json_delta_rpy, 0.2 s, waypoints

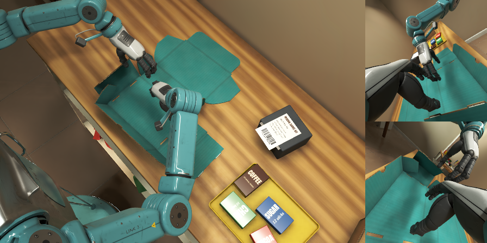R 539 -32 852, 2 6 -100, 23 97 6, 85, tips 15 -3 124, 21 97 125, 4 97 126. L 548 83 928, 1 -11 -99, -28 95 -11, 69, tips 15 -5 124, 21 -89 126, 4 -89 125. Base. Camera 217 -461 1858, 29 31 -90, 71 -71 -2

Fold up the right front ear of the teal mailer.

{"right": {"position": {"x": -26.7, "y": -31.9, "z": 31.8}, "rotation": {"roll": 4.5, "pitch": -0.8, "yaw": -4.4}, "thumb": {"thumb_x": 0.5, "thumb_y": 0.3, "thumb_z": 0.7}, "index": {"index_x": 0.0, "index_y": -0.5, "index_z": 0.5}, "middle": {"middle_x": 0.1, "middle_y": -0.1, "middle_z": -0.5}}, "left": {"position": {"x": 5.6, "y": -28.6, "z": -21.8}, "rotation": {"roll": 1.4, "pitch": 0.3, "yaw": -1.1}, "thumb": {"thumb_x": 0.0, "thumb_y": -0.2, "thumb_z": 0.0}, "index": {"index_x": -0.1, "index_y": 0.5, "index_z": -0.1}, "middle": {"middle_x": 0.2, "middle_y": 0.4, "middle_z": 0.1}}}
